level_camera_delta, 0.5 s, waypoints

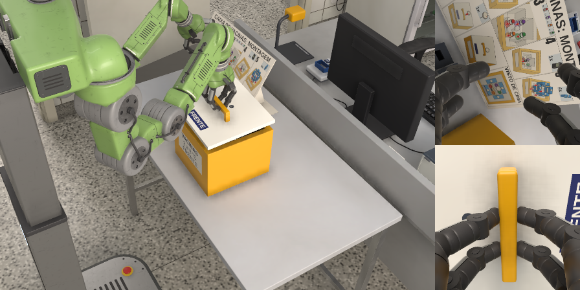R 20 1073 1351, 3 100 6, -87 6 -50, 9, tips 18 -11 146, 18 14 146, -18 14 146, -18 -12 146. L -31 1030 1654, 43 80 42, 86 -51 9, 62, tips 19 53 146, 18 -24 147, -18 -52 146, -18 24 146. Base. Camera 1355, 1 68 73, 100 -1 0

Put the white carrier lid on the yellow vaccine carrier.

R499511497499500500491t500525486i500463477m500466480r500532480 L500500500500500500501t500500500i500500499m500500500r500500499 B500500500
